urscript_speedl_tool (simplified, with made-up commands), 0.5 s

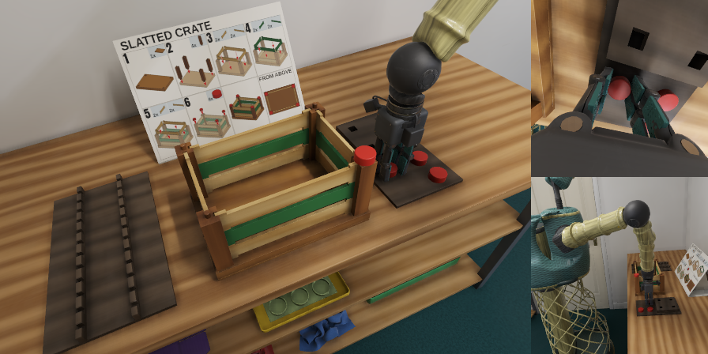R 227 533 540, -1 100 0, 93 0 37, 33. Base. Camera 1361, -6 71 70, 100 9 0

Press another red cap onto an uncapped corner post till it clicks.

speedl(in_tool([0.001, 0.000, -0.086, 0.00, 0.00, 0.00]), a=5)
rq_move(255)
set_base([0.000, 0.000, 0.000])
